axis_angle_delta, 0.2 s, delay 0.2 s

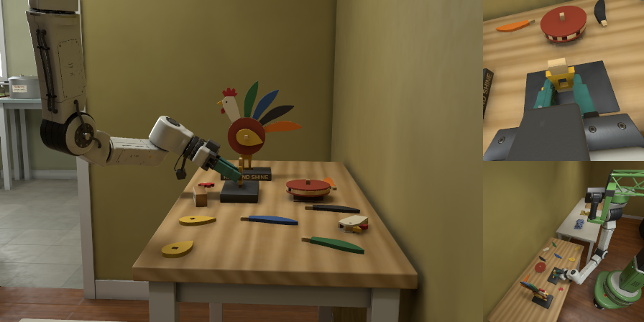R 666 364 860, 85 1 -52, 1 -100 0, 30. Base. Camera 767 -1060 1175, -6 98 -19, 100 6 0

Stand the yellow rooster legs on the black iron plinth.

position: 0.0 0.0 -1.2; rotation: -0.01 1.00 -0.03 0.5; gripper: 0.0
base: 0.0 0.0 0.0
